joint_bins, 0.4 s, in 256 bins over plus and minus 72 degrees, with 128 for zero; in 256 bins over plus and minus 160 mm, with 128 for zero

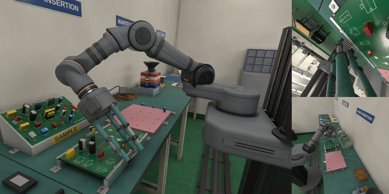R joints 11 -55 56 71 -5 108 -90, 338 293 66, -71 0 -71, 71 0 -71, 40. Torso joints 661. Base. Camera 152 669 353, 36 -89 -28, -92 -39 5

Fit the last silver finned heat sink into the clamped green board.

141 103 112 139 128 100 155 74 128 128 128 128
